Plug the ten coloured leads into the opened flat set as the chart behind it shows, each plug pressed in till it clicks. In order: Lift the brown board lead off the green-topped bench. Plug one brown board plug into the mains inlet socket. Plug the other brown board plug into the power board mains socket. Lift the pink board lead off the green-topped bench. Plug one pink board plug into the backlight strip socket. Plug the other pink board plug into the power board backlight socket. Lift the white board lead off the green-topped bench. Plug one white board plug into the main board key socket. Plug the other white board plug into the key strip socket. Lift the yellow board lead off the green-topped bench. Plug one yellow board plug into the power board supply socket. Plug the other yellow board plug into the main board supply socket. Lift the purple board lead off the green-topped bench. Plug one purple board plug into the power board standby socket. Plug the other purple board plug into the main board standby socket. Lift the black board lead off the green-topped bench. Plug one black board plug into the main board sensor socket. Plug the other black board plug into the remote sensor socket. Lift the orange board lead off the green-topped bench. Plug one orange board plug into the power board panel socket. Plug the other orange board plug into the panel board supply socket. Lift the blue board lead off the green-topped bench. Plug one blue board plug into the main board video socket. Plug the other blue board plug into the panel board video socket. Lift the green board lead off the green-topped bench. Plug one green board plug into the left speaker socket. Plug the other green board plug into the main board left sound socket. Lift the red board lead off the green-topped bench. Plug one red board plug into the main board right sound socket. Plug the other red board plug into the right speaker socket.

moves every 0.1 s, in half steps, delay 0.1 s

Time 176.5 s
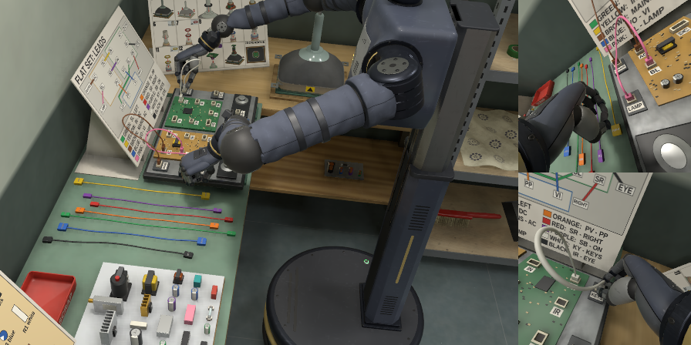C541 R457767668495592461400499510000t515535624i516557625m507544568r490540561l478540555e557695689 L473775554500600500600500508000t517460606i520450607m507456563r490458557l479460552e503687486

Rt500490500i499510499 L491550505500500500500t501493496i501506496r499499499
Rt500496500i500503500m500500502r500500502 L497542500l500499499
Rl500500502 L501528499
Rt500501500r500500501l500500501 L501514499
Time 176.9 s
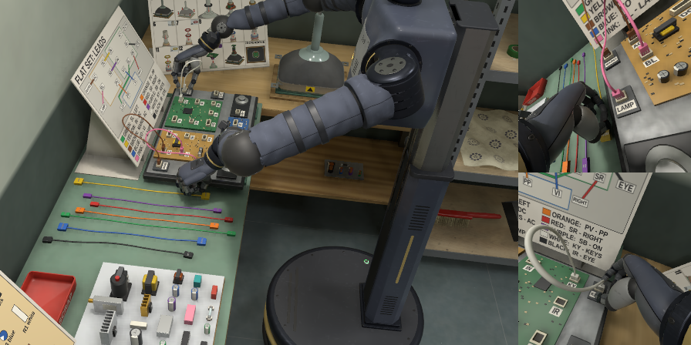C541 R457767668495592461400499510013t515527624i515566625m507544572r490540565l479539559e557695689 L472784555500600500600500508000t517460606i519450608m507455563r490457556l478459551e504692489

Rm500500502 L500506494
L498506489
L497506479i501506497
L498506467
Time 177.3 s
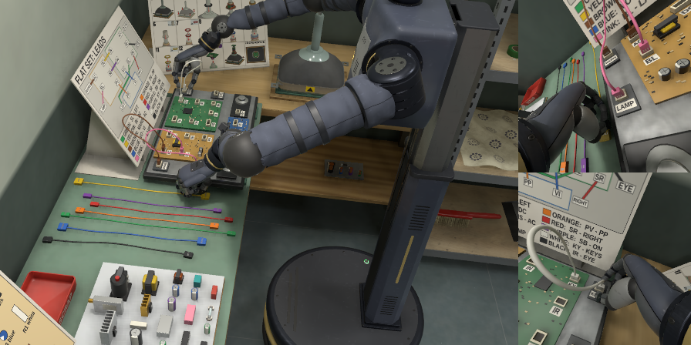C541 R457767668495592461400499510012t515528624i516566625m507544574r490540566l479539559e557695689 L471784554500600500600500508000t518460606i519450607m507455563r490457556l478458551e504692488

L498506462i501506496
L498506462
L498506467
L499504474
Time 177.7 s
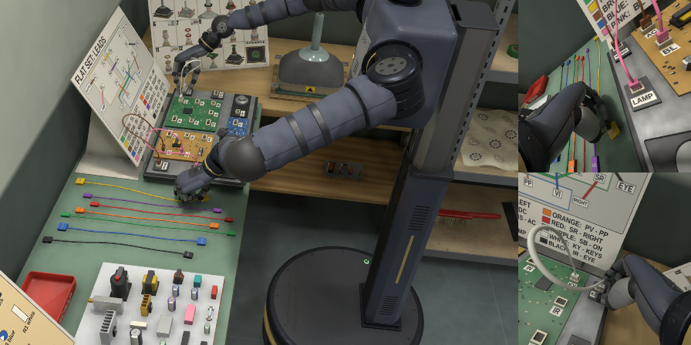C541 R457767668495592461400499510012t515528624i516566625m507544574r490540566l479539559e557695689 L471784547500600500600500508000t518460606i519450607m507455563r490457556l478458551e505690483

L501492486
L502476493499496501500
L506466497499480501500t501494497
L514468501500460500500
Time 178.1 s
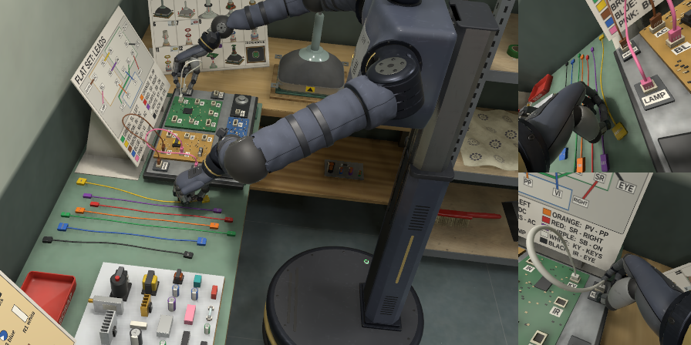C541 R456767667495592461400499510012t515528624i516566625m507544574r490540566l479539559e557695689 L471779545500600500599500515000t517460606i519450607m507455563r490457556l478458551e505688481

L518474502500442500500
R501500501 L520478504500432500500i501506497
L520480501500428500500
L521480500500426500500e495514542
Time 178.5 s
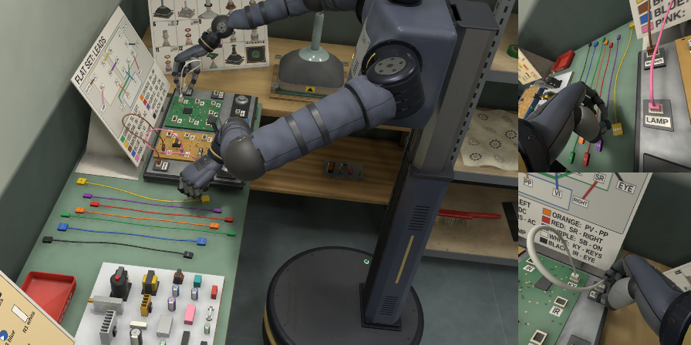C541 R457767668495592461400499510012t515528624i516566625m507544574r490540566l479539559e557695689 L475774546500600500581500559000t517460606i519450608m507455563r490457556l478458551e505693487

L521480500499426499500e489500548
L521478500499428499500e485486546
L520478498499428499500e482476543
L520480498500430500500e481470539
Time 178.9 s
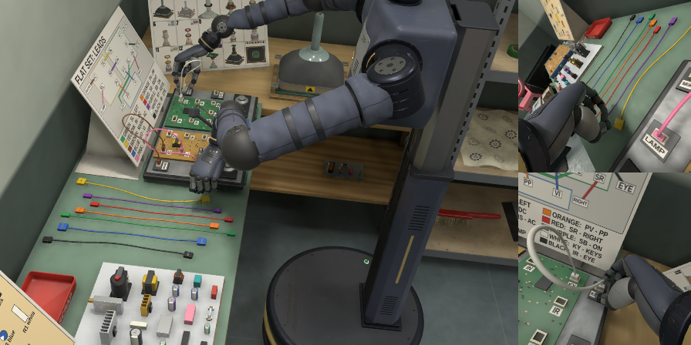C541 R457767668495592461400499510012t515528624i516566625m507544574r490540566l479539559e557695689 L480770545500600500539500592000t517460606i519450608m507455563r490457556l478458551e502691497

R500500497 L516488499500444500500e486474532
L510496499499464499500e490482522
L504504499499482499500e496494514
R500500500 L500510500500494500500
